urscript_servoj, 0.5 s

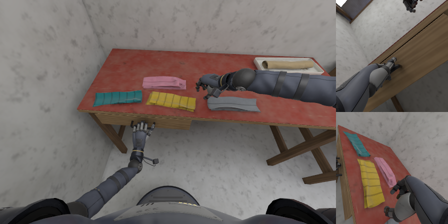R joints 90 54 -108 107 56 -31 39, 575 -161 921, 14 10 -98, 81 56 17, 22, tips 15 21 124, 15 72 125, 7 44 74, -10 40 66, -22 40 59. L joints 2 15 -42 63 -127 -52 149, 518 131 677, 88 -8 -48, -47 5 -88, 0, tips 65 -96 80, 23 -67 98, 4 -83 111, -12 -64 98, -31 -70 97. Torso joints 694. Base. Head 0 54. Camera 125 0 1396, 58 0 -81, 0 -100 0
servoj([1.5742, 0.9376, -1.8889, 1.8707, 0.9766, -0.5328, 0.6766]) # right
rq_move(198) # right
set_thumb([0.015, 0.021, 0.124]) # right
set_index([0.015, 0.072, 0.125]) # right
set_middle([0.007, 0.044, 0.074]) # right
set_ring([-0.010, 0.040, 0.066]) # right
set_little([-0.022, 0.040, 0.059]) # right
servoj([0.0307, 0.2621, -0.7363, 1.0967, -2.2219, -0.9001, 2.6057]) # left
rq_move(255) # left
set_thumb([0.065, -0.096, 0.080]) # left
set_index([0.023, -0.067, 0.098]) # left
set_middle([0.004, -0.083, 0.111]) # left
set_ring([-0.012, -0.064, 0.098]) # left
set_little([-0.031, -0.070, 0.097]) # left
set_torso([0.694])
set_base([0.000, 0.000, 0.0000])
set_head([0.0006, 0.9485])

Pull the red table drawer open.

servoj([1.5745, 0.9407, -1.8871, 1.8772, 0.9712, -0.5361, 0.6812]) # right
rq_move(199) # right
set_middle([0.006, 0.044, 0.073]) # right
set_little([-0.021, 0.040, 0.059]) # right
servoj([0.0211, 0.2605, -0.7419, 1.0872, -2.2222, -0.9224, 2.6184]) # left
set_thumb([0.060, -0.098, 0.079]) # left
set_index([0.022, -0.060, 0.091]) # left
set_middle([0.005, -0.067, 0.100]) # left
set_ring([-0.012, -0.058, 0.092]) # left
set_little([-0.030, -0.057, 0.085]) # left
set_base([0.000, 0.000, -0.0003])
set_head([-0.0013, 0.9478])
